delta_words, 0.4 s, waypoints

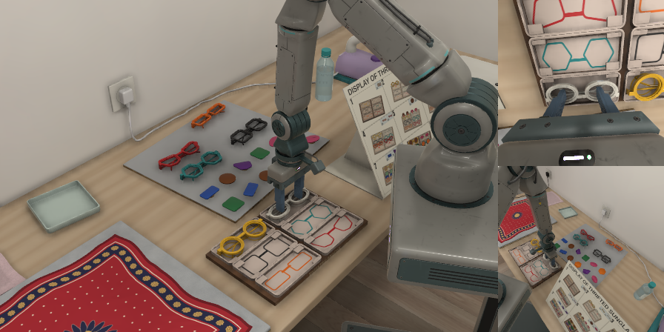R 80 903 1089, 1 100 0, -68 0 -73, 58. Base. Camera 1719, -1 59 81, 100 2 0

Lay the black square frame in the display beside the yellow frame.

R left 6 up 35 away 22 tipaway 0 B500500500
